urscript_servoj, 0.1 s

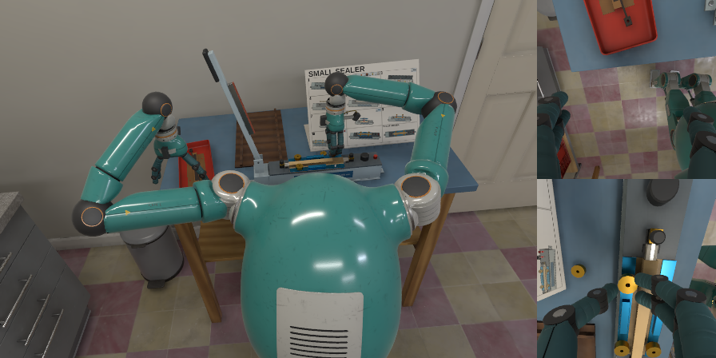R joints 126 52 -66 109 108 -99 -109, 429 -42 99, -1 1 -100, -96 -29 1, 18, tips 0 -18 146, 12 17 147, -12 17 147. L joints 126 147 -54 136 -45 115 -60, 184 404 173, 0 0 -100, 0 -100 0, 126, tips 0 75 145, 12 -74 147, -12 -74 147. Torso joints 351. Base. Camera -548 11 826, 74 13 -66, 11 -99 -8
servoj([2.2011, 0.9057, -1.1450, 1.8966, 1.8857, -1.7276, -1.9005]) # right
rq_move(218) # right
set_thumb([0.000, -0.018, 0.146]) # right
set_index([0.012, 0.017, 0.147]) # right
set_middle([-0.012, 0.017, 0.147]) # right
servoj([2.2074, 2.5589, -0.9394, 2.3772, -0.7770, 2.0151, -1.0523]) # left
rq_move(0) # left
set_thumb([0.000, 0.075, 0.145]) # left
set_index([0.012, -0.074, 0.147]) # left
set_middle([-0.012, -0.074, 0.147]) # left
set_torso([0.351])
set_base([0.000, 0.000, 0.0000])

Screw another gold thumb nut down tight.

servoj([2.1602, 0.8803, -1.0955, 1.8915, 1.8641, -1.7714, -2.4081]) # right
set_index([0.012, 0.018, 0.147]) # right
servoj([2.2077, 2.5604, -0.9461, 2.3810, -0.7809, 2.0114, -1.0537]) # left
set_torso([0.353])
set_base([0.000, 0.000, 0.0001])
